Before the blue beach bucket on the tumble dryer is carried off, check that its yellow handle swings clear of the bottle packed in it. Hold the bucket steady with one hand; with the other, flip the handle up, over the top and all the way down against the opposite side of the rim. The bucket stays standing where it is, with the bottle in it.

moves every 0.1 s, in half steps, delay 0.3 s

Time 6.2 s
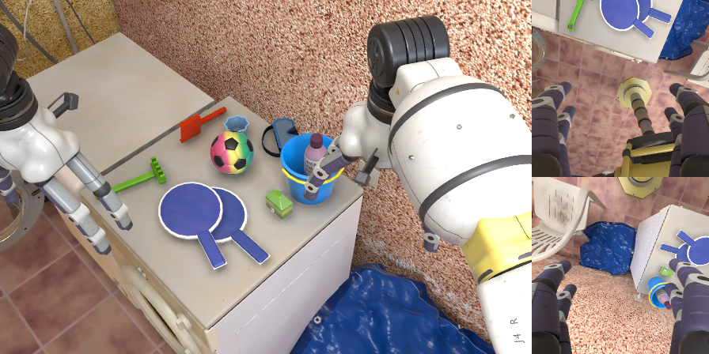C550 R540690390500600500414500552202t529383735i529616735m471616735r471384735e558629275 L397688393500600500586500448202t529617735i529383735m471383735r471617735e282625378

hold
Lt500488505i500506503m500506503r500493503
Lt500441516i500530511m500530511r500478509
Lt500391511i500565516m500565516r500428516
Lt500358483i500579512m500579512r500413512
Lt500380462i500572504m500572504r500419503
Lt500433467i500543499m500543499r500457498
Lt500469480i500514499m500511500r500490499
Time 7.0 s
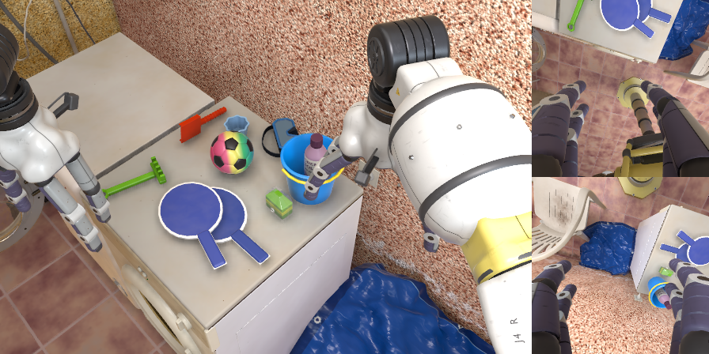C550 R540690390500600500414500552202t529383735i529616735m471616735r471384735e558629275 L397688393500600500586500449122t529559751i529411745m471411745r471592744e282625378

Lt498476483i500521497m500502499r500501499
Lt492490491i500545481m500511487r500495487
Lt481515500i500545457m500513458r500487460
Lt474532502i500532432m500508433r500498435
Lt477530503i500524432m500493438r500505443
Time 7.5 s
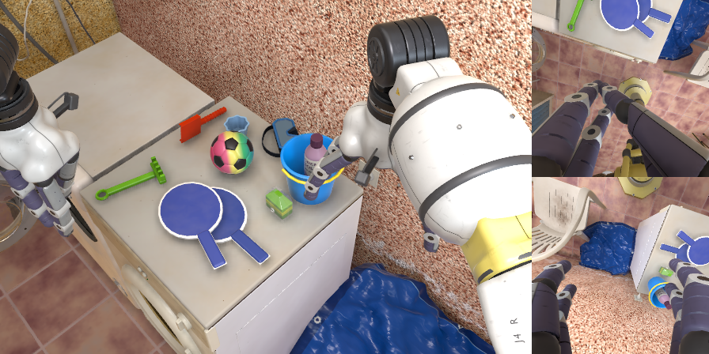C550 R540690390500600500414500552202t529383735i529616735m471616735r471384735e558629275 L397688393500600500586500449000t529465731i529449752m471478750r471518748e282625378

Lt491519501i500511454m500495466r500509462
Lt496509500i500493491
Li500497495m500497495r500504495
Rt500501500i500499500m500499500r500501500 Lt499501500
R500504502502498500500t500502501i500497501m500497501r500503501 L504502502i500500496
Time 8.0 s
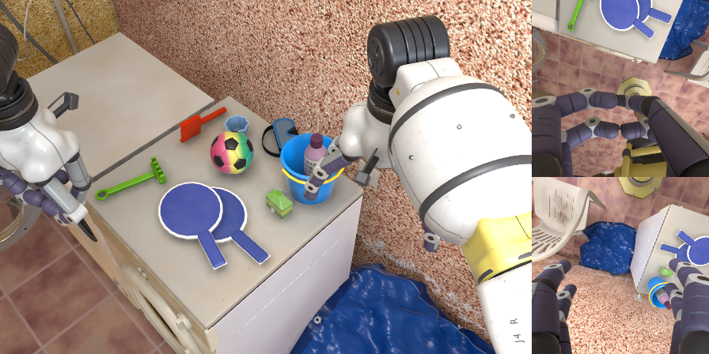C550 R540690390500600500414500552202t529383735i529616735m471616735r471384735e558629275 L397688393500600500586500448000t502499733i529483678m471484678r471515676e282625378

R501508508504496502500t500503501i500495502m500495502r500505502 L509504505502504498500t500499501
R499518516510492501500i500498501m500498501r500502501 L521512512505508493500t500499500i500501499m500500499
R501530528514486503500t500502500i500497501m500497501r500503501 L534518521509512489500t500499500
R499542536520480504500t500501500 L545526526511514485500t500500501
R500550542525478506500 L553528531512518483500t500500501i500501499
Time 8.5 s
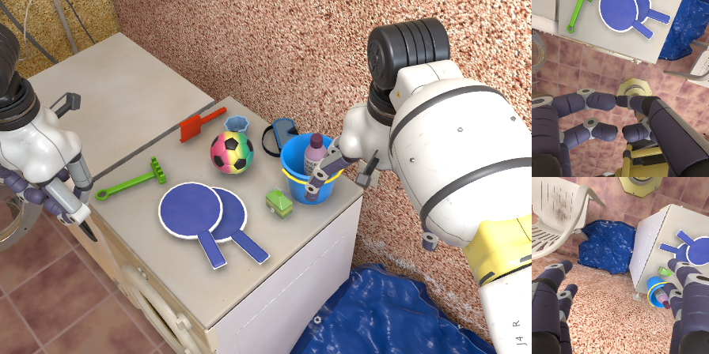C550 R540691391500600502413499550202t529386735i529613736m471613736r471387736e558629275 L398688393501600501585500447000t500501734i529481674m471482674r471518673e282626378

R500554544529476505500t500498499i500503498m500503498r500497498 L557530535512520481500
R500550544529476505500 L557530535514520479500e492526519
R500552546529474507500 L555532535514518479500e488526517
R500554548529474507500 L557532535514520477500e488532521
R502556548529476507500 L560532537514520477500
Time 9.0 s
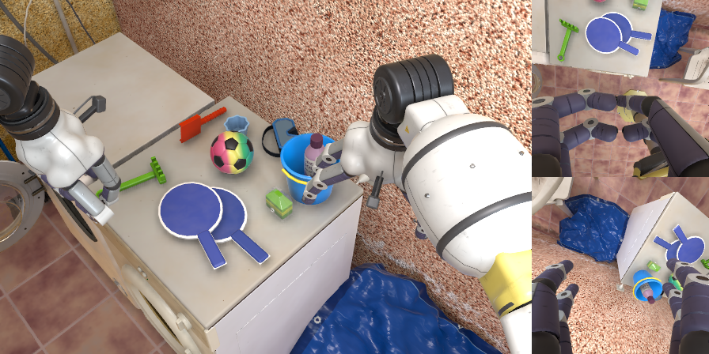C550 R540703402495598520406489531200t529386735i529613736m471613736r471388736e566637272 L411695401514599509575495435000t500500734i529482673m471482673r471518673e283631383

R500554546531476507500 L558532537514520477500
R502554546531476507500 L557532535514520479500
R502554546531476507500e536562479 L557530535514520479500
R502556548531476507500 L560532537516520476500
R502554548529476507500 L556532537514520477500
